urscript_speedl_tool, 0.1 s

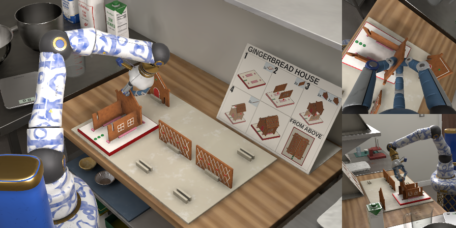R -161 1101 1579, -42 82 38, 72 5 70, 2, tips 0 -13 146, 7 5 145, -5 4 146. Base. Camera 1256, -1 61 80, 100 2 0

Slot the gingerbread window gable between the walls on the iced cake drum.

speedl(in_tool([-0.013, 0.004, 0.019, 0.00, 0.00, 0.00]), a=5)
rq_move(255)
set_thumb([0.000, 0.000, 0.000])
set_index([0.000, 0.000, 0.000])
set_middle([0.000, 0.000, 0.000])
set_base([0.000, 0.000, 0.00])
